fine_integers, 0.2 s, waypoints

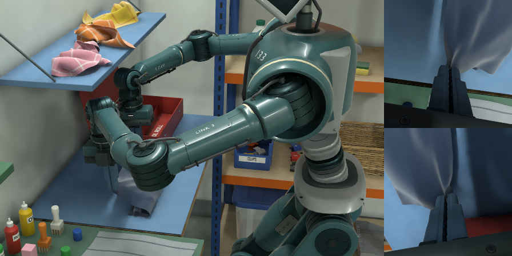R 478 -95 81, -11 0 -99, 99 1 -11, 2. L 480 136 82, -9 0 -100, -100 0 9, 2. Base. Camera 58 1268 799, 17 -89 -42, -98 -19 0
47820,-9514,8106,-21515,-21824,1143,196,47955,13598,8179,21759,-21784,-996,190,0,0,0

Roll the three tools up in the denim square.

48537,-9480,7304,-21478,-21785,1251,424,48585,13604,7376,21687,-21708,-1255,256,-6,1,1
